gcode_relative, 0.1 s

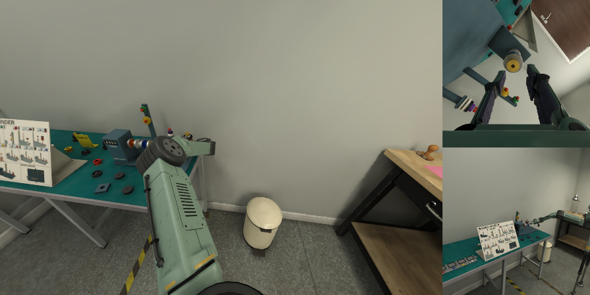R 823 403 126, 0 100 0, -69 0 73, 41. Base. Camera 243 12 556, 80 11 -58, 14 -99 0

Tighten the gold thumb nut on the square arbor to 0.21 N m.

G91 G1 X-0.3 Y-6.2 Z8.9
